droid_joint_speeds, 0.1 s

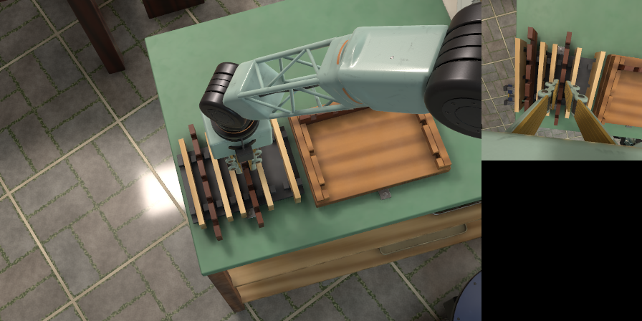R joints 38 48 91 0 42 52, 701 -532 925, 0 0 -100, -100 0 0, 19. Torso joints 152. Camera 737 -59 2228, -2 -34 -94, -96 26 -7

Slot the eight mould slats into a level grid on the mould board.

[0.00, 0.04, -0.01, 0.00, -0.03, 0.00, 0.89, 0.000]
